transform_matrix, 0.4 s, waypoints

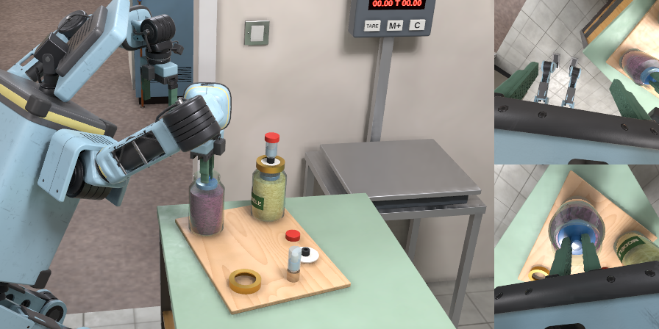R 408 -290 176, 0 0 -100, 90 44 0, 17. L 429 -54 304, 0 0 -100, 0 -100 0, 110. Base. Camera -682 -1596 1103, 61 64 -46, 74 -67 4
right matrix: -0.442 0.897 0.000 0.408 0.897 0.442 0.001 -0.290 0.001 0.001 -1.000 0.176; gripper: 0.017
left matrix: 1.000 0.001 0.001 0.429 0.001 -1.000 -0.001 -0.054 0.001 0.001 -1.000 0.304; gripper: 0.110
base: 0.000 0.000 0.000

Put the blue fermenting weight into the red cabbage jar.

right matrix: -0.442 0.897 0.003 0.408 0.897 0.442 0.002 -0.290 0.000 0.003 -1.000 0.164; gripper: 0.000
